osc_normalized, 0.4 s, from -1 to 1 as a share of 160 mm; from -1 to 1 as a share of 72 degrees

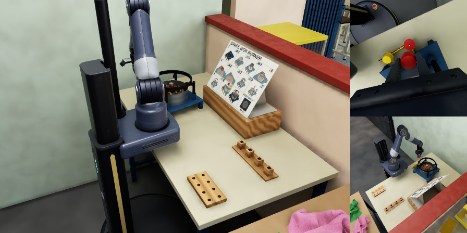R 158 384 174, 0 -2 -100, 16 99 -2, 34. Base. Camera -406 -1148 965, 39 76 -53, 88 -47 -2

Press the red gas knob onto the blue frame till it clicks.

[-0.006, 0.007, -0.424, 0.000, 0.000, 0.000, 1.00, 0.000, 0.000, 0.000]
